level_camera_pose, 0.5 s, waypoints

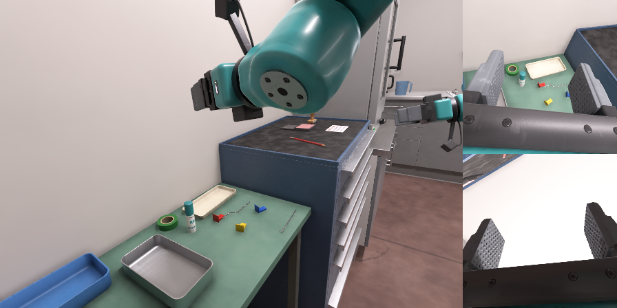R 496 149 685, -86 22 45, -50 -27 -82, 94. L -20 32 408, -48 21 85, 87 1 49, 75. Camera 430, -2 32 95, 100 6 0
R624537421414522545450473418094 L495508352452521585587501549075

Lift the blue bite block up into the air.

R609538416406530516490521403094 L498516359472541586595501531054
